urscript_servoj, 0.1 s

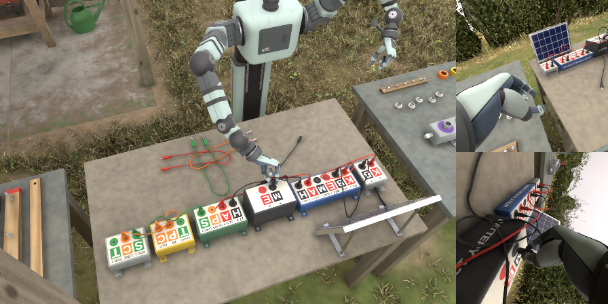R joints 114 32 23 76 -20 -11 -115, 681 -210 138, 70 -5 -72, 15 99 8, 0, tips 12 32 104, 13 50 106, 6 38 53, -9 36 47. L joints 160 17 -73 126 -70 -22 -21, 346 374 254, 6 -54 -84, -99 -12 0, 14, tips 13 -21 104, 13 -58 105, 5 -37 62, -8 -34 56. Torso joints 714. Base. Camera 1259 -562 1238, -56 17 -81, 30 95 0
servoj([1.9947, 0.5563, 0.3995, 1.3344, -0.3412, -0.2007, -2.0071]) # right
rq_move(255) # right
set_thumb([0.012, 0.032, 0.104]) # right
set_index([0.013, 0.050, 0.106]) # right
set_middle([0.006, 0.038, 0.053]) # right
set_ring([-0.009, 0.036, 0.047]) # right
servoj([2.7886, 0.2952, -1.2693, 2.2011, -1.2257, -0.3875, -0.3614]) # left
rq_move(210) # left
set_thumb([0.013, -0.021, 0.104]) # left
set_index([0.013, -0.058, 0.105]) # left
set_middle([0.005, -0.037, 0.062]) # left
set_ring([-0.008, -0.034, 0.056]) # left
set_torso([0.714])
set_base([0.000, 0.000, 0.0000])

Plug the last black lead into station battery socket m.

servoj([1.9920, 0.5554, 0.3995, 1.3316, -0.3403, -0.2023, -2.0058]) # right
set_thumb([0.017, 0.054, 0.094]) # right
set_index([0.018, 0.028, 0.095]) # right
servoj([2.7886, 0.2949, -1.2689, 2.2005, -1.2257, -0.3874, -0.3604]) # left
set_thumb([0.013, -0.020, 0.104]) # left
set_ring([-0.008, -0.034, 0.055]) # left
set_base([0.000, 0.000, 0.0001])
